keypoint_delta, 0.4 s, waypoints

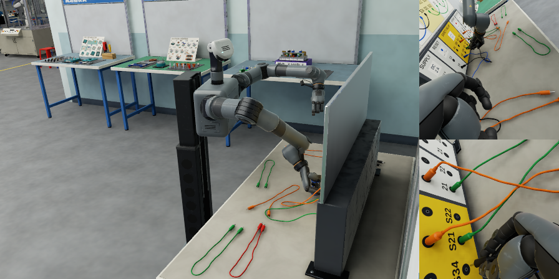R 445 852 1421, 89 26 -38, -44 70 -56, 0, tips 16 36 123, 24 58 126, 6 44 123, -14 43 57. L 540 731 2025, -1 100 0, 17 0 98, 14, tips 17 -25 108, 26 -68 109, 6 -44 75, -13 -40 67. Base. Camera 921, -2 39 92, 100 6 0

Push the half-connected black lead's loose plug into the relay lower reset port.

R520506489501504505501504505t503523491i498482493m500493496r500500500 L500500500501500504499500495t500500500m500500500r500500499 B500500500
